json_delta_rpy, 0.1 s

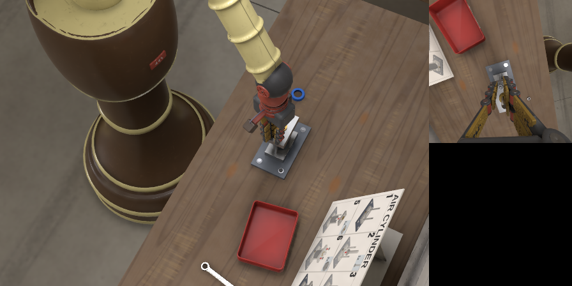R 601 12 142, 0 0 -100, -100 3 0, 14. Camera 1104 -602 1767, -34 28 -90, 75 66 -8

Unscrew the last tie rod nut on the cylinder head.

{"arm": {"position": {"x": 1.7, "y": 0.6, "z": 0.0}, "rotation": {"roll": 0.0, "pitch": 0.0, "yaw": 13.0}, "grip": 0.07}}
